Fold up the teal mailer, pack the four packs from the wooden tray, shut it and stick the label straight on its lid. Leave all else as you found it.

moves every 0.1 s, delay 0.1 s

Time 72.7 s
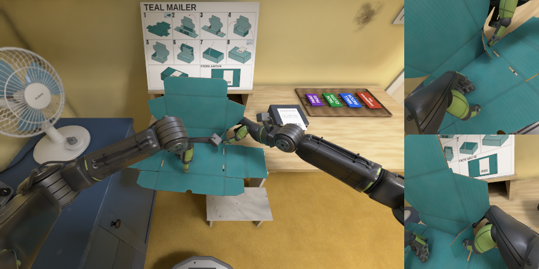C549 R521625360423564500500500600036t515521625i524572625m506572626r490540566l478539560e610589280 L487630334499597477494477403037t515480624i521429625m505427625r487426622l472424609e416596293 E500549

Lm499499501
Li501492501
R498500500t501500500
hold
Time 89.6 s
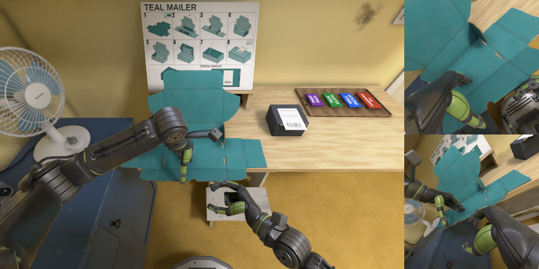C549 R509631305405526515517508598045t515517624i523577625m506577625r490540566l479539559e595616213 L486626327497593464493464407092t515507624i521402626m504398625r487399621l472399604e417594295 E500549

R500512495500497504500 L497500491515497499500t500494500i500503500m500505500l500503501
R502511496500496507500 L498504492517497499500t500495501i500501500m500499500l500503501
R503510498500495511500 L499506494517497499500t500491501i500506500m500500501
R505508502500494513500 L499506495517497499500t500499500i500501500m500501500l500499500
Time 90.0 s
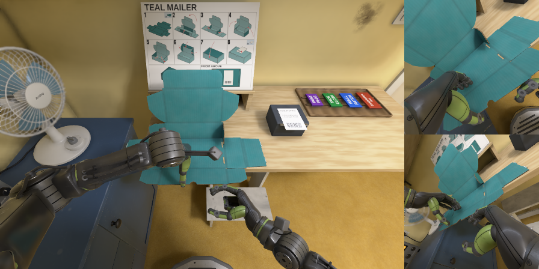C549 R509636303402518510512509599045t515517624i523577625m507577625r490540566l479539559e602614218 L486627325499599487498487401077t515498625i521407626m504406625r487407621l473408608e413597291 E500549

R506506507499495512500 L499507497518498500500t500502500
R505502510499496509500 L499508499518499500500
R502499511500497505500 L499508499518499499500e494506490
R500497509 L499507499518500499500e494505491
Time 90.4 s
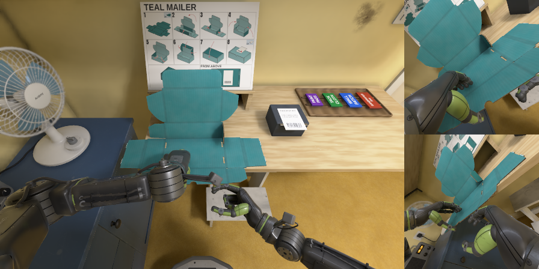C549 R511637306400502503504512599045t515517624i523577625m507577625r490540566l479539559e612608236 L485631325499599514501514401076t515499625i521408626m504407625r487407621l473407608e411601286 E500549

R499498504500500501500 L499507500518500500500
L500508501515500500500
L500509500508500500500
L499509500
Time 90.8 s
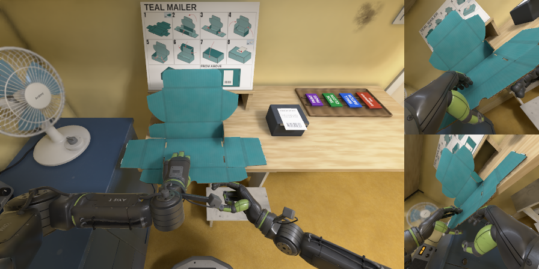C549 R511637308400500503503512599045t515517624i523577625m507577625r490540566l479539559e612607240 L485634326499593537500537407076t515499625i521408626m504407625r487407621l473407608e409603282 E500549

L499509499
L499507499
L499505499
Lm500502501
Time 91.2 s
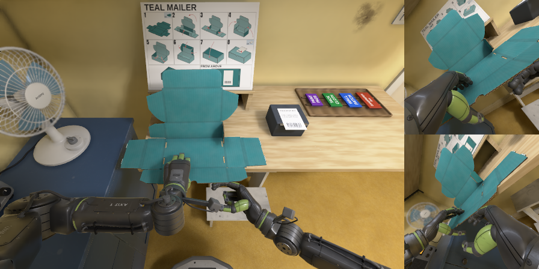C549 R511637308400500503503512599045t515517624i523577625m507577625r490540566l479539559e612608240 L485637326499592539501539408078t515499625i521407626m504406625r487407621l473407608e409605281 E500549

Ri501499500 Li500501500m500503501
L499504500
R500499501500499500500 Lm500503501
R501500502500498501500 L499505500i500501500m500504501
R502502504500498502500 L499506500
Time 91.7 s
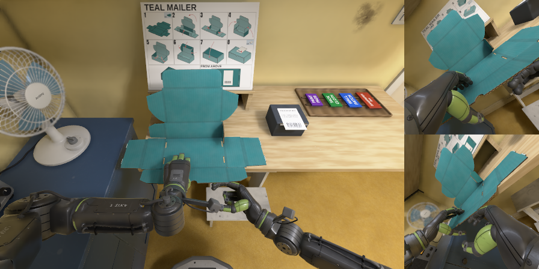C549 R511637308400500502502512599045t515517624i524577625m507577625r490540566l479539559e612607241 L485637326499592540501540408078t515499625i521407625m504406625r487407621l473407608e409605280 E500549

R502503505500497503500 Li500502500
R501501505 Lm501505502
R501496503500500498500i500501500
R500493501501501495500
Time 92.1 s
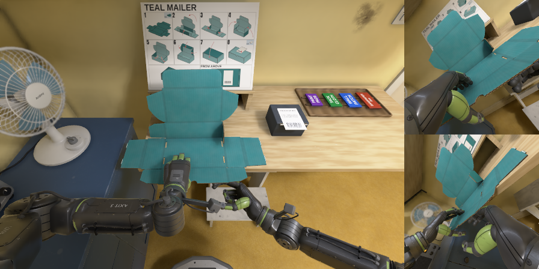C549 R512637310400497499499512599045t515517624i524576625m507577625r490540566l479539559e613606246 L485637327499592540501540408077t515499625i521408625m504406625r487407621l473407608e409605280 E500549

R499491500501501494500 Lm501505501
R499490500501501494500
R499491501502501494500 Lm500506501
R499491501502501494500
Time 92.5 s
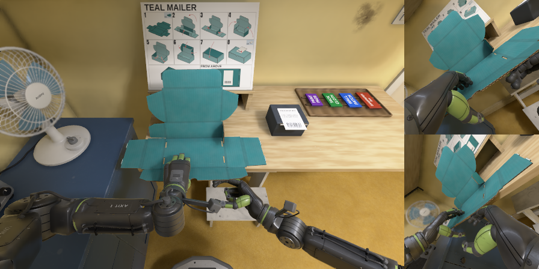C549 R512635310400505500501511599045t515517624i523577625m507577625r490540566l479539559e614605243 L485637327499591540501540409077t515499625i521408625m504406625r487407621l473407608e409605280 E500549

R499491502501501493500
R499492502501501493500 Lm500507501
hold
Ri502500500 Lm501509500
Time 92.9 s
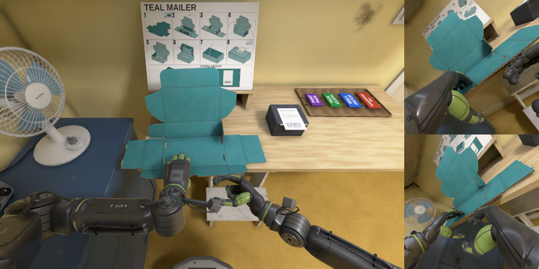C549 R512632311401514502503510599045t515517624i523577625m507577625r490540566l479539559e613607238 L485636327499591541501541409078t515499625i521408625m504405625r487407621l473407608e409605280 E500549

L499507499496500500500
hold
L499507499t500493499i500511500m500512500r500510500l500510501
L499506501496499500500t500490499i500513500m500513500r500512500l500512501
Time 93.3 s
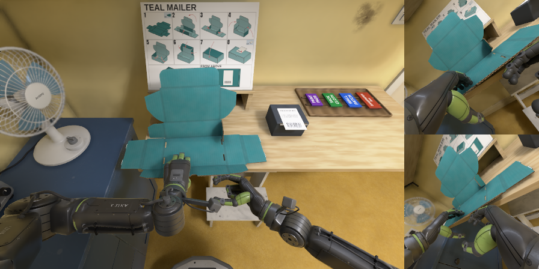C549 R512632311401514502504510599045t515517624i523577625m507577625r490540566l479539559e613607237 L485636327500591540501540409078t515499625i521408625m504405625r487407621l473407608e409605280 E500549

L500505502496498500500t500490499i500513500r500512500l500513501
L499505501t500488500i500513500m500512500r500512500l500512500
L499505501t500489500i500513500m500512500r500512500l500512500
L499506500t500490500i500512500m500512500r500512500l500511500
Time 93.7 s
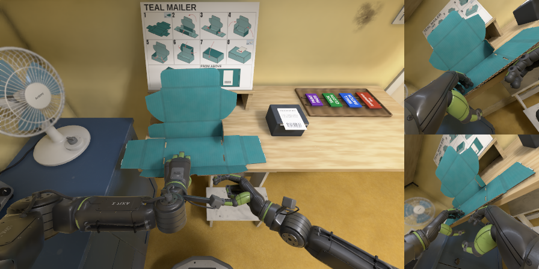C549 R512632311401514502504510599045t515517624i524577625m507577625r490540566l479539559e613607237 L486636328499592540503540408059t515487624i521415625m504411625r487420622l473423609e410605281 E500549

L499506500495500501500t500491500i500512500m500512500r500512500l500505500
L499504500489500500500t500491500i500512500m500512500r500512500l500503500
L498502501484500500500t500492501i500512500m500512500r500507499e500491509
L498503501482500500500t500498500i500514499m500513499r500508499
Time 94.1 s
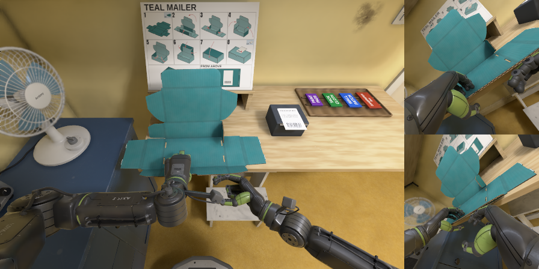C549 R512632311401514502504510599045t515517624i524576625m507577625r490540566l479539559e613607237 L486635330499593536503536407039t515475624i521423626m504419626r487428623l473433609e410604282 E500549

L499503502482500500500t500504500m500513499l500501500
Ri499500500 L499503502482500500500i500510499m500514499
L498504502481500500500i500510499m500514499
L498504501481500500500t500499500i500507499m500509499r500499500l500499500
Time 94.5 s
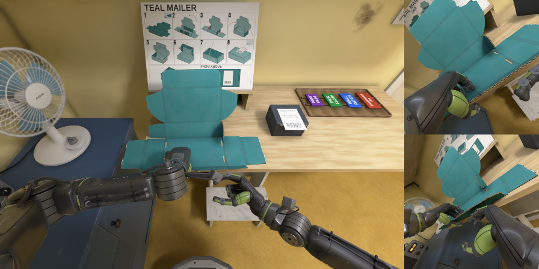C549 R512632311401515502504509600045t515517624i525577625m507577625r490540566l479539559e613607237 L486633331500599516503516401037t515478625i521428626m504425626r487436622l473434609e411600287 E500549

L499505501481501500500t500488498i500508498m500503499
L499505502481501500500t502476494i499514496m501501498
L499505502481500501500t503468489i499519494m501503497
L499505502482500501500t502476491e508493510
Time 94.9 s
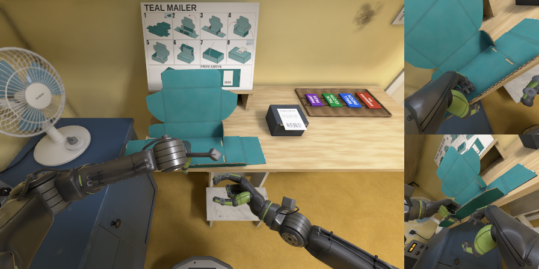C549 R512632311401515502504509600045t515517624i524577625m507577625r490540566l479539559e613607237 L486632333501600493503493400023t516469623i521431625m504431625r487435622l472433609e413598291 E500549

L499502505483500500500t502482493i500510497m500505500r500503500l500503500
L498501506483500500500t501485494
L499501505486500500500i500509498r500503500l500504500
L499501504491500499500t501487495m500499502r500502500l500503500
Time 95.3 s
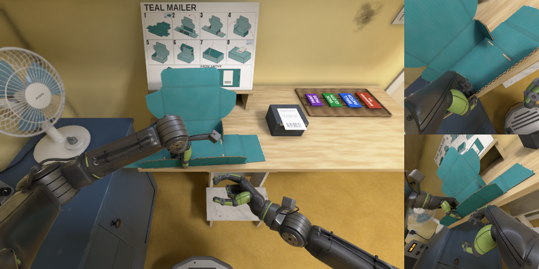C549 R512632311401515502504509600045t515517624i524577625m507577625r490540566l479539559e613607237 L485632334500595470503470405003t517459620i521443623m505439622r487438621l472435609e417595295 E500549

L499501501495501499500t501491497i500506499m500497502r500502500l500503500
L499501500497500500500t500495499i500503500m500495503
L499502499498500500500t499499500i500501500m499494503
Lt499502501i500499501m499493503
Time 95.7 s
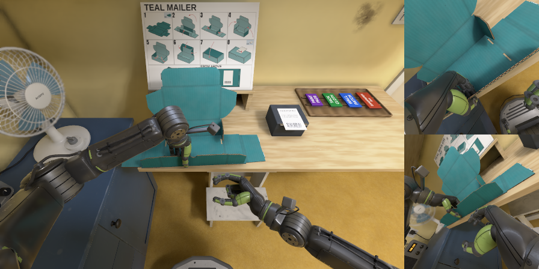C549 R512632311401515502504509600045t515517624i524577625m507577625r490540566l479539559e613607237 L485632335501593462503462407003t517460621i521444623m505440622r487440621l472439609e418594296 E500549

Lt499503501i500498501m499492503
Lt499504501i500497501
Lt500503501m500491503
L499502499t500503500i500496501m500492503
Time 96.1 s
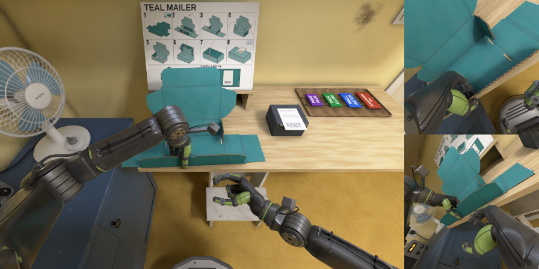C549 R512632311401515502503509600045t515517624i524577625m507577625r490540566l479539559e613607237 L485632335501593462503462407008t516465623i521444624m504440622r487441621l472439609e418594296 E500549

Lt500502500
hold
Lt501496499i500498501
R501499499500499498500 L499502500498500500500t501489497i500501500
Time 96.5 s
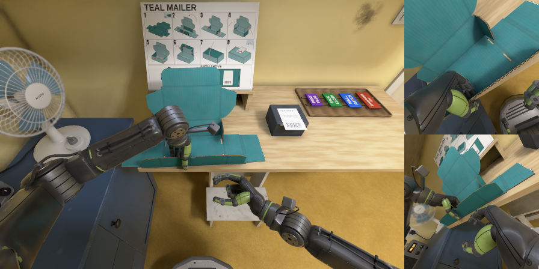C549 R512632311401515502504509600045t515517624i524577625m507577625r490540566l479539559e613607237 L485632335501593462503462407013t516469623i521443623m504439622r487441621l472439609e418594296 E500549

R506496495501497491500 L499502501496500500500t503479493i500505499m500494503
R512493492501494485500 L499501502494500500500t503472488i499510497m500497502
R514492491501493483500 L500501502493500499500t502478490i499511496m500498502
R514491492501493482500 L499501500494501499500t502481491i499513495m500500501r500502500l500501500
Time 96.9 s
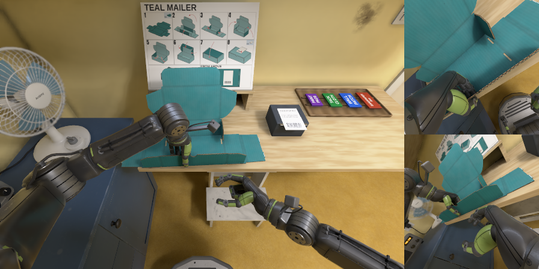C549 R515631309404527498500508600045t515517624i524577625m507577625r490540566l479539559e617602238 L485631335501591459503459409003t517459621i521443624m504440623r487441621l472439609e419593297 E500549

R514492492501493482500 L496501491496503500500t502484493i500512495m500499501l500502500
R515492493501493482500 L494501483497504500500t501488495i500510497m500498502
R516492494501493482500 L494501480498505500500t501491497i500508498m500496502
R517492496501494483500 L494501482498505500500t501494498i500507498m500495502
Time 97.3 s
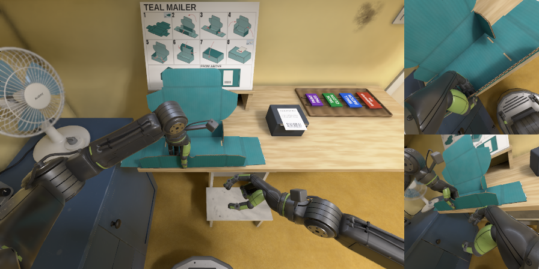C549 R522629305415552489492507599045t515517624i524577625m507577625r490540566l479539559e625591240 L484631332500589455500455411001t517458621i520443624m504441623r487442621l472441609e418594296 E500549

R518494503501495486500 L495501486t500496499i500505498m500494502
R517495508501495489500 L497502490498502500500t500498500i500504499
R510497506500497494500 L498505493t500499500i500503499m499494502
L499508495
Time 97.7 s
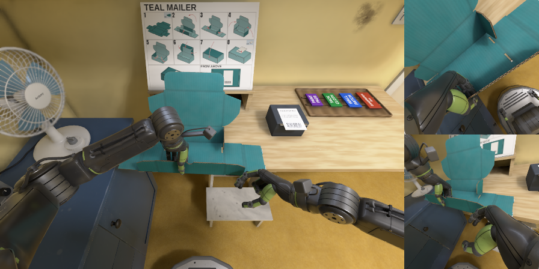C549 R531627306430569484485508599045t515517624i524577625m507577625r490540566l479539559e629580246 L483631328498589455496455411004t517459622i521442625m505440624r487442622l472441609e415594294 E500549

Lt500500499r500501500
R499499499 Lt499501500i500501500m500496502
Lt499499500i500502500
Lt500494498i500503499m500497501r500502499
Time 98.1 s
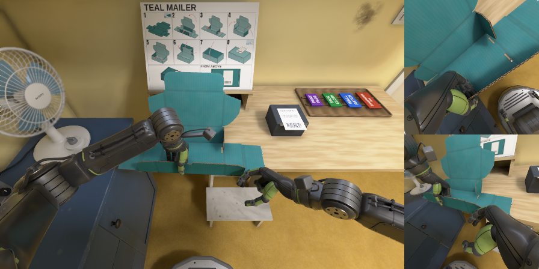C549 R532627307431570483485509598045t515517624i524577625m507577625r490540566l479539559e630579246 L483631328498590456496456410005t516462622i521443624m504441623r487443622l472441609e415594294 E500549

R499499501 Lt501491497i500503499
R500499507500501500500 Lt501492498i500504500m500497502l500501500
R501499512500502500500 Lt501494499
R501499514 Lt501494498i500504499m500497502
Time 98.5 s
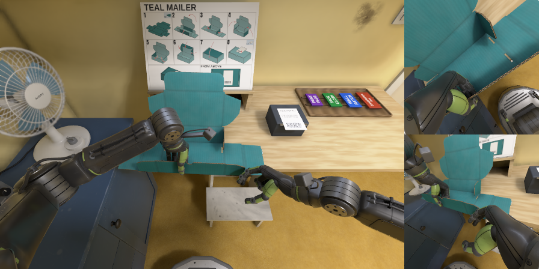C549 R532627309431570484486509599045t515517624i524577625m507577625r490540566l479539559e629580247 L483631328498590456496456410003t516460622i521444624m504442623r487444621l472442609e415595294 E500549

R501499515 Lt500495499i500503499
R500498519500502500500 Lt500499500i500501500m500496502r501500500
R499498524500504500500 Lt500501500i500500501
R495498525501505500500m500500501 Lt500501501i500499501m500495502r500499501
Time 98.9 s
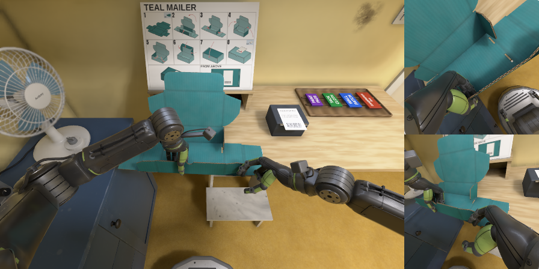C549 R533627317430570485488509599045t515517624i524577625m506576625r490540566l479539559e628582250 L483631328498590456496456410003t516461623i521444624m504442623r488444621l472442609e415594294 E500549

R489498523500505499500 Lt500502501
R484498518499505499500 Lt500502501i500498501m500494502
R481498513499506500500
R479498507498506500500i500502500 Lt500501500i500497501r500501500
